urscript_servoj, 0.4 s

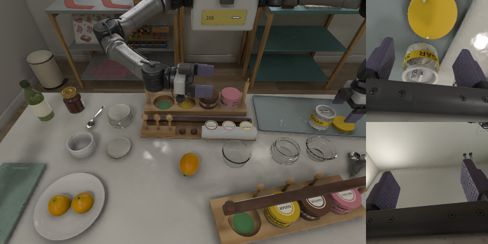R joints 75 45 -79 89 -10 41 -91, 594 -107 247, 11 99 0, -99 11 0, 94. L joints 105 56 -124 87 100 -69 115, 554 417 84, 0 -1 -100, 100 -4 0, 90. Torso joints 383. Base. Camera 1133 -179 646, -68 -1 -74, -1 100 -1
servoj([1.3052, 0.7896, -1.3869, 1.5590, -0.1717, 0.7084, -1.5874]) # right
rq_move(1) # right
servoj([1.8325, 0.9774, -2.1641, 1.5257, 1.7507, -1.2039, 2.0037]) # left
rq_move(12) # left
set_torso([0.383])
set_base([0.000, 0.000, 0.0000])

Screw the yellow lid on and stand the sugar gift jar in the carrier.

servoj([1.8212, 0.9782, -2.1634, 1.5138, 1.7487, -1.1968, 1.9899]) # left
set_base([0.000, 0.000, -0.0003])
